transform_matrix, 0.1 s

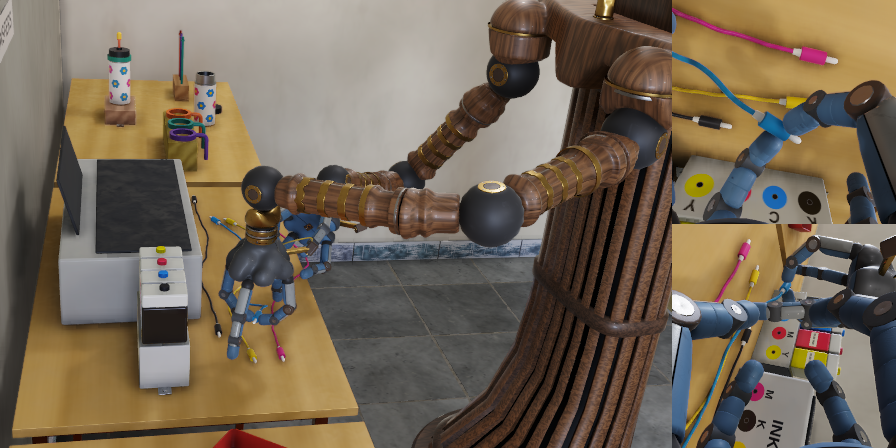R 699 16 126, 57 77 -28, 68 -26 68, 65, tips 0 -42 179, 43 0 179, 0 43 179, -43 0 179. L 810 166 71, 0 0 -100, -81 59 0, 9, tips 0 13 163, 116 0 176, 0 -15 163, -116 0 177. Base. Camera 1213 1594 959, -33 -85 -41, -94 32 9
right matrix: -0.456 0.685 0.569 0.699 0.577 -0.259 0.774 0.016 0.677 0.681 -0.277 0.126; gripper: 0.065; thumb: 0.000 -0.042 0.179; index: 0.043 0.000 0.179; middle: 0.000 0.043 0.179; ring: -0.043 0.000 0.179
left matrix: -0.589 -0.808 -0.004 0.810 -0.808 0.589 -0.001 0.166 0.003 0.003 -1.000 0.071; gripper: 0.009; thumb: 0.000 0.013 0.163; index: 0.116 0.000 0.176; middle: 0.000 -0.015 0.163; ring: -0.116 0.000 0.177
base: 0.000 0.000 0.000

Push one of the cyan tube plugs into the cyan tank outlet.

right matrix: -0.456 0.685 0.569 0.709 0.577 -0.259 0.774 0.026 0.678 0.681 -0.277 0.122; gripper: 0.056; thumb: 0.000 -0.037 0.179; index: 0.038 0.000 0.179; middle: 0.000 0.038 0.179; ring: -0.038 0.000 0.179
left matrix: -0.589 -0.808 -0.004 0.810 -0.808 0.589 -0.001 0.166 0.003 0.002 -1.000 0.071; gripper: 0.000; thumb: 0.000 0.008 0.159; index: 0.115 0.000 0.177; middle: 0.000 -0.007 0.157
